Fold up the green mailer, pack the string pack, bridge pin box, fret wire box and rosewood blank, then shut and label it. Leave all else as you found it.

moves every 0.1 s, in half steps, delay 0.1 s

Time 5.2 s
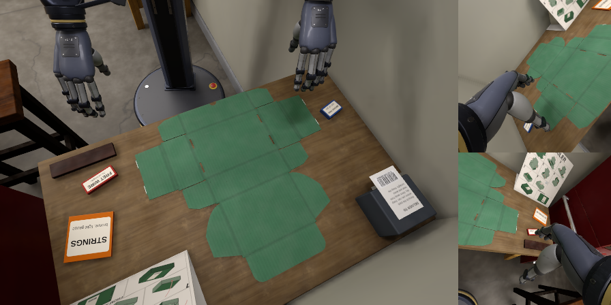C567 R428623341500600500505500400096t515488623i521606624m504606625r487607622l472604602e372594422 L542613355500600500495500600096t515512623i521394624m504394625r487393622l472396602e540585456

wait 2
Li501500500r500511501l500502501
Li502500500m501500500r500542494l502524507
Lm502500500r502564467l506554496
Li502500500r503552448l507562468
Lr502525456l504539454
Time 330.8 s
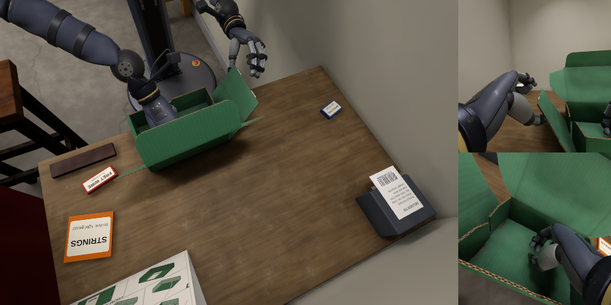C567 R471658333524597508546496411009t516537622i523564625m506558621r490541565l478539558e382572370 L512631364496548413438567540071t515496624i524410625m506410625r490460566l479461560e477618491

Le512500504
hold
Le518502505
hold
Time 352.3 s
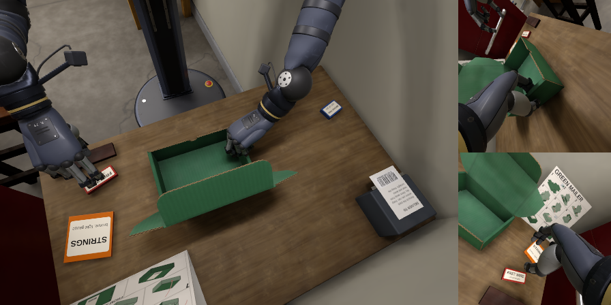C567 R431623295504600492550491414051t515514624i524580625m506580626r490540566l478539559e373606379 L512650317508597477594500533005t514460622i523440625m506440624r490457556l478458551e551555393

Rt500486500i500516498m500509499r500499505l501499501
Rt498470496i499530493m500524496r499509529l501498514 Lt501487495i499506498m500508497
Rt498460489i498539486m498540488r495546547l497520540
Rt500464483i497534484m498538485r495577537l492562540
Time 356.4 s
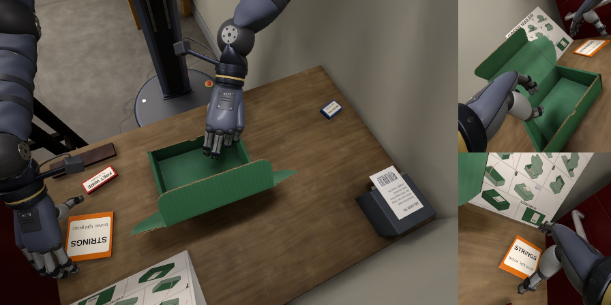C567 R421644263507600501513500401096t515474615i521619616m504620617r488620613l472617593e389597362 L494628311491596475509526596034t515477624i524429626m507429625r490460566l479461559e547538388

hold
Le510514508
Le524538520
Le528552527
Le525560529
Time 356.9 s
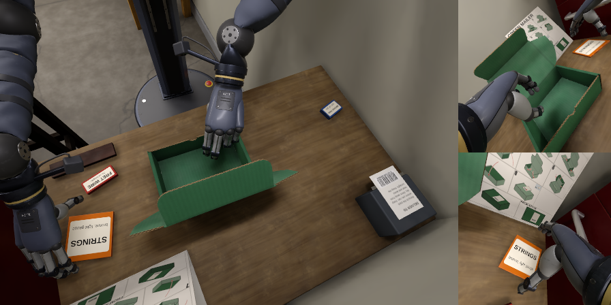C567 R421644263507600501513500401096t515474615i521619616m504620617r488620613l472617593e389598362 L493629311491596475509526596034t515477624i524429626m507429625r490460566l479461559e550542390

Le522564531
Le518566534
Le511570534
Le507568534
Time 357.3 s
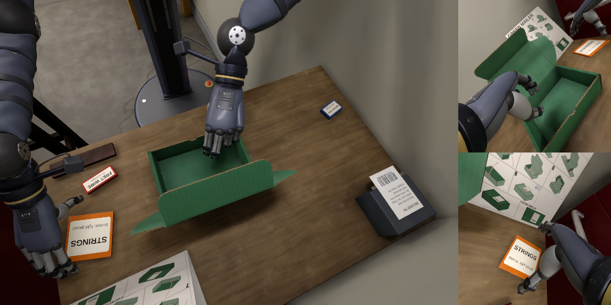C567 R421644263507600501513500401096t515474615i521619616m504620617r488620613l472617593e389597362 L493628311491596475509525596034t515477624i524429626m507429625r490460566l479461559e554555396

Le501566533
L500500500e494568533
R500500500 Le487570534
Le482568534
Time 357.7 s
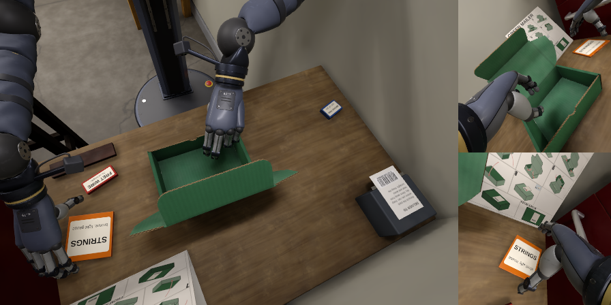C567 R421644263507600501513500401096t515474615i521619616m504620617r488620613l472617593e389597362 L493628311491596475509525596034t515477624i524429626m507429625r490460566l479461559e555570403

Le477568533
Le470566530
Le463564531
Le456564531
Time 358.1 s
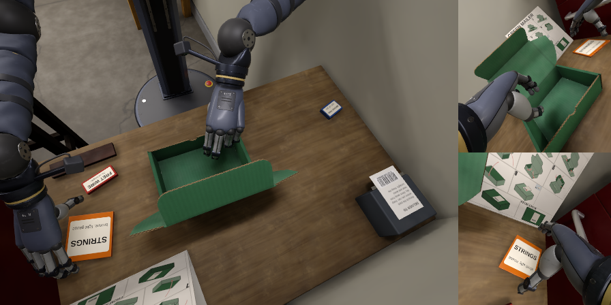C567 R421644263507600501513500401096t515474615i521619616m504620617r488620613l472617593e389597362 L494628311491596475509525596034t515477624i524429626m507429625r490460566l479461559e550584410

Le449562528
Le443558527
Le435554525
Le428550523
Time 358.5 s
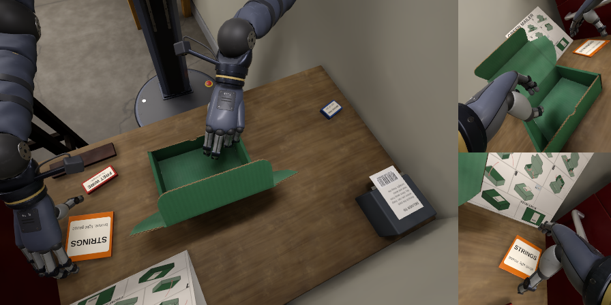C567 R421644263507600501513500401096t515474615i521619616m504620617r488620613l472617593e389597362 L494628311491596475509526596034t515477624i524429626m507429625r490460566l479461559e539597416

Le423546519
Le418540515
L499498498e413532514
Le426520510
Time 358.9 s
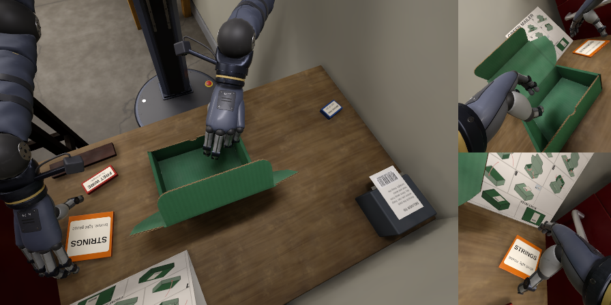C567 R421644263507600501513500401096t515474615i521619616m504620617r488620613l472617593e389597362 L494629311491596475509526596034t515477624i524429626m507429625r490460566l479461559e523607421

L500500500
L501502502
hold
hold
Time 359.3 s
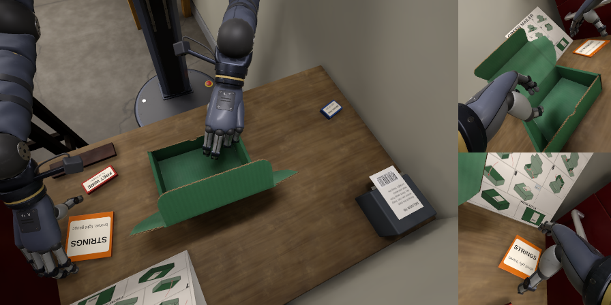C567 R421644263507600501513500401096t515474615i521619616m504620617r488620613l472617593e389597362 L493629311491596475509526596034t515477624i524429626m507429625r490460566l479461559e513610422

R500522500 L538498520503490501500t500502500i500499500m500499500e537500515
R500546500 L578498539506480501500t500510500i500490500m500490500e580494532
R503550501 L596502548508476502500t500516500i500484500m500484500e585492539
R504540502 L596502548508476502500t500514500e559496540
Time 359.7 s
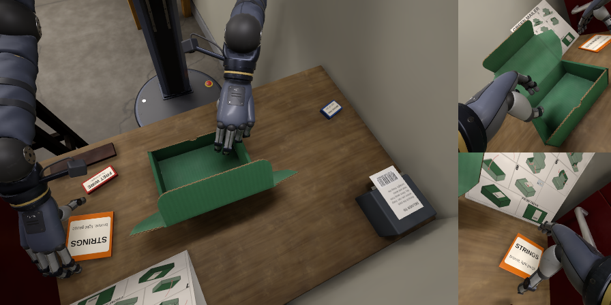C567 R421649263507600501513500401096t515474615i521619616m504620617r488620613l472617593e390597362 L501629315493597476501524597038t515480624i524426626m507426625r490460566l479461559e522609425

R500534500 L593504547510478500500
R497530499 L589504545510478500500
R497522499 L589504545508478502500
R500518500 L591506547507478500500
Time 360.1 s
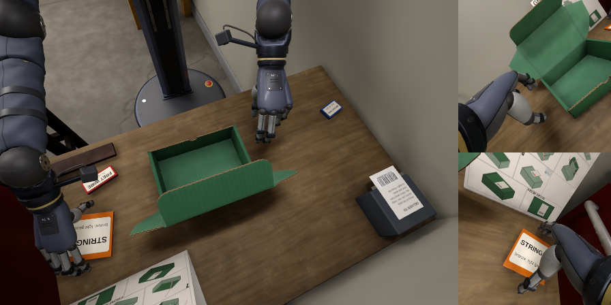C567 R422657263507600501514500401096t515474615i521619616m504620617r488620613l472617593e391597362 L522629325495598482484517597066t515493624i524413626m507413625r490460566l479461559e532609434

R503512501 L592506546509476499500
R503506501 L592506546509476499500
L589508545510478500500
L588512546510478500500
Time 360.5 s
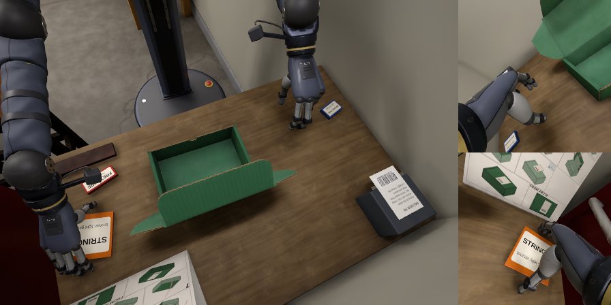C567 R422660263507600501514500401096t515474615i521619616m504620617r488620613l472617593e392597362 L543631336498599487467512594066t515494624i524413626m507413625r490460566l479461559e538608442

L588516544507478500500
L589522545507478500500
L588528544509478499500
L588532544509478499500
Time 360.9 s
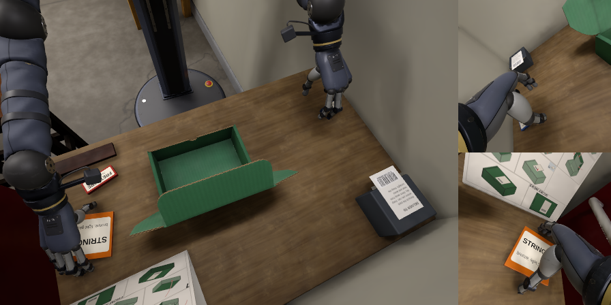C567 R422660263507600501513500401096t515474615i521619616m504620617r488620613l472617593e392597362 L562634346499600493452506588066t515494624i524413626m507413625r490460566l479461559e543606449

L588534544507478500500
L582532541507480500500
L551520525504486499500
hold
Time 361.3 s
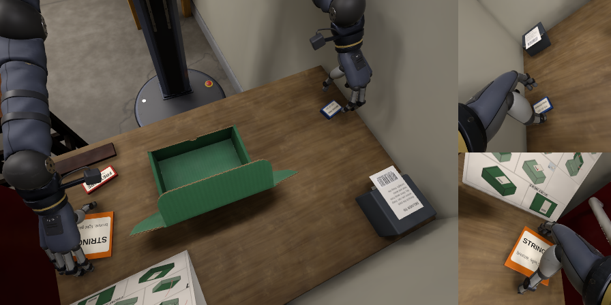C567 R422660263507600501513500401096t515474615i521619616m504620617r488620613l472617593e392597362 L581641355499600499439501579066t515494624i524413626m507413625r490460566l479461559e546604452

hold
L501500504
Rt500503501i500497502m500495503r500496503l500496504
Rt500512507i500489508m500487508r500488508l500488509
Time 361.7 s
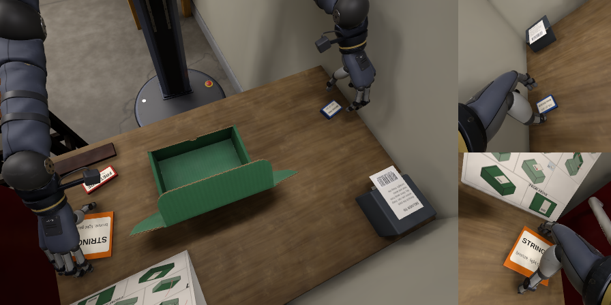C567 R421660262507600501513500401096t515474615i521619616m504621617r488620613l472617593e392597362 L583642356500600499437500577066t515494624i524413626m507413625r490460566l479461559e547604453

Rt500512507r500488508
Ri500487507m500485507r500487505l500490507
Rt500508503i500490504m500484504r500493502l500496503
R500508507t500508503m500490503r500495500
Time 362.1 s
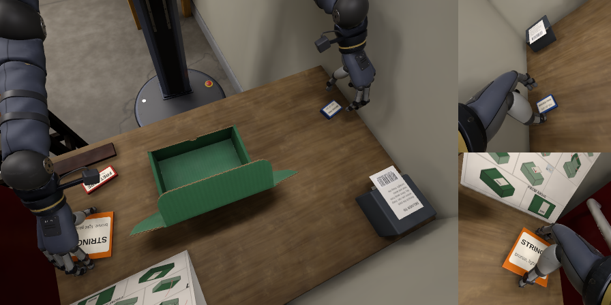C567 R421659262507600499513498401096t515483621i521608623m504616622r488608621l472605602e392597362 L583642356500600499437501577066t515494624i524413626m507413625r490460566l479461559e547604453

Rt500502501i500499501m500491503l500498501
Ri500501500
hold
R501508509m499492502
Ri500501500l500501500
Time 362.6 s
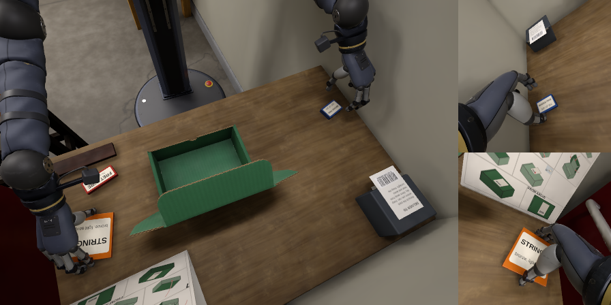C567 R421659262507600499514498401096t515485622i521605624m504612624r488604621l472601604e392597362 L583642356500600499436501577066t515494624i524413626m507413625r490460566l479461559e547604453

Rm500491502
Ri500501500
Rl500499500
R501506509
Rt500506502i500497501m500495501
Rt500510503i500495502m500494501r500498501
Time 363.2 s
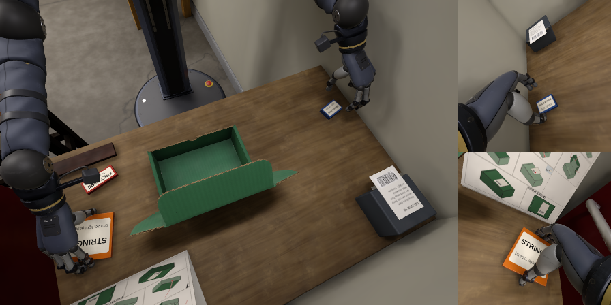C567 R421659262507600499514498401096t515485622i521606624m504612624r488604621l472599605e392597362 L583642356500600499436501577066t515494624i524413626m507413625r490460566l479461559e547604453

Rt500514504i500493502m499493501r500497501
hold
Rl500503499
R502506506
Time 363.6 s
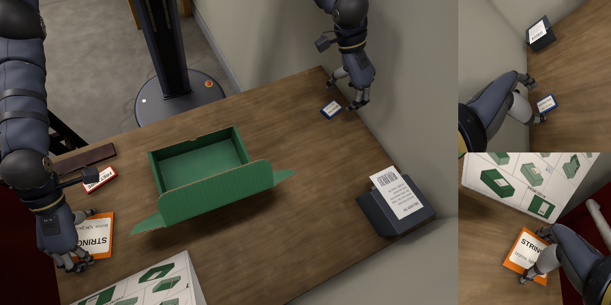C567 R421658262507600499514498401096t515488623i521604625m504610624r488604621l473598606e392597362 L583642356500600499436501577066t515494624i524413626m507413625r490460566l479461559e547604453

hold
hold
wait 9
R502498503501500502500t499513503m501496501
R501494504503500501500
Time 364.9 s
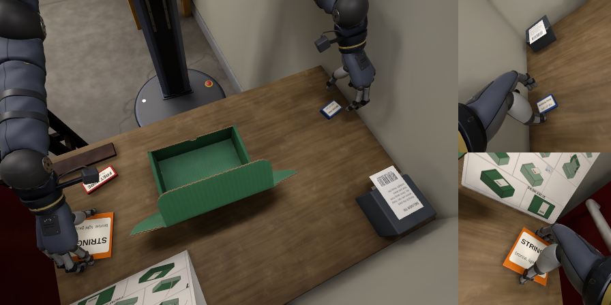C567 R421658262507600499514498401096t515488623i521604625m504609624r488604622l472601604e392597362 L583642356500600499436501577066t515494624i524413626m507413625r490460566l479461559e547604453

R502486503
R502476503
R504462502
R503452501t501507501i500498500m499495501l500501500
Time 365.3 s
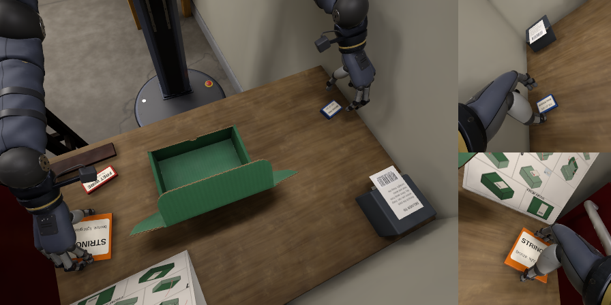C567 R421656263507600500514499401091t514496625i521598627m505606625r488601622l472601604e391598362 L583642356500600499436500577066t515494624i524413626m507413625r490460566l479461559e547604453

R503436501t501493498i500506498m499497500r500501500
R501434502m499497500
R501458502i500508498
Ri500506498
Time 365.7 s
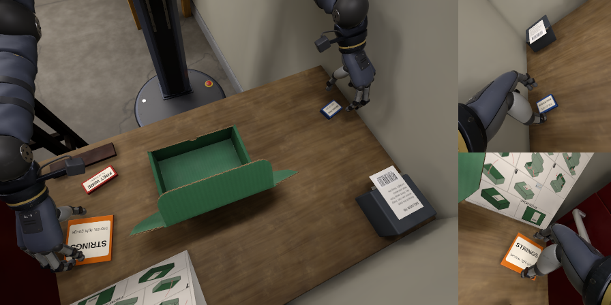C567 R421644262507600500513499401088t515496625i521596627m504602625r488602622l473600605e389597362 L583642356500600499436500577066t515494624i524413626m507413625r490460566l479461559e547604453

R504498502
R502498503 Le493504497
Le475516488
Le454526479
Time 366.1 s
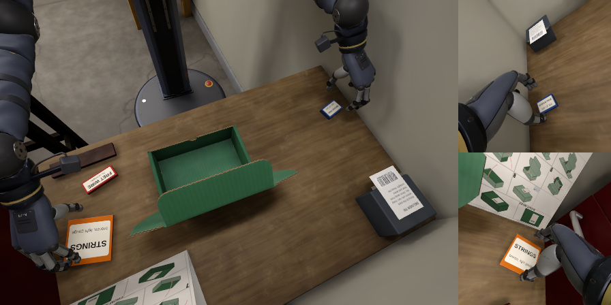C567 R421642263507600501514500401092t515493624i521598627m504602625r488602622l473600605e389597362 L583642356500600499436501577066t515494624i524413626m507413625r490460566l479461559e546605453

Le446528471
Le445526470
Le451520471
hold
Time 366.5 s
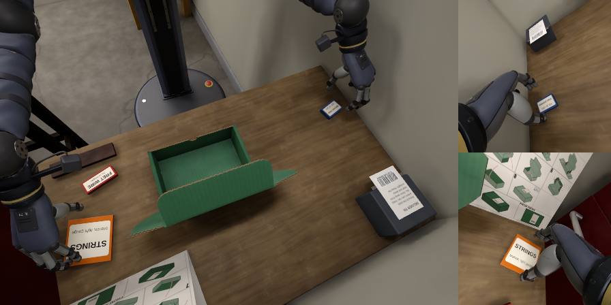C567 R421642263507600501514500401092t515492624i521597627m504602625r488602622l473600605e388597362 L583642356500600499437500577066t515494624i524413626m507413625r490460566l479461559e536610447

hold
hold
hold
R499502498t500500501
